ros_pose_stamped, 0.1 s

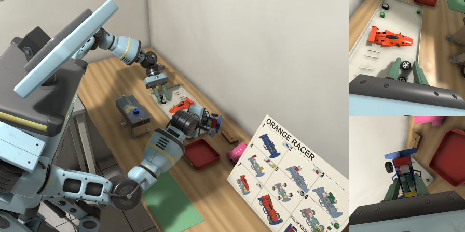R 592 195 161, 35 75 -56, -22 -52 -83, 39. L 417 533 27, 36 -64 -68, -87 -49 0, 32. Base. Camera 517 -883 1039, -3 78 -62, 100 2 -2
right_pose: {position: {x: 0.5923, y: 0.1950, z: 0.1614}, orientation: {x: -0.864, y: 0.185, z: -0.108, w: 0.455}}
right_gripper: {position: 0.0387}
left_pose: {position: {x: 0.4174, y: 0.5330, z: 0.0270}, orientation: {x: 0.791, y: -0.465, z: 0.343, w: 0.202}}
left_gripper: {position: 0.0324}
base: {forward: 0.0000, left: 0.0000, turn_left: 0.000}

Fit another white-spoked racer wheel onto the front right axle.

right_pose: {position: {x: 0.5925, y: 0.1950, z: 0.1620}, orientation: {x: -0.864, y: 0.185, z: -0.108, w: 0.455}}
right_gripper: {position: 0.0293}
left_pose: {position: {x: 0.4188, y: 0.5305, z: 0.0210}, orientation: {x: 0.791, y: -0.465, z: 0.343, w: 0.201}}
base: {forward: -0.0001, left: 0.0000, turn_left: 0.000}
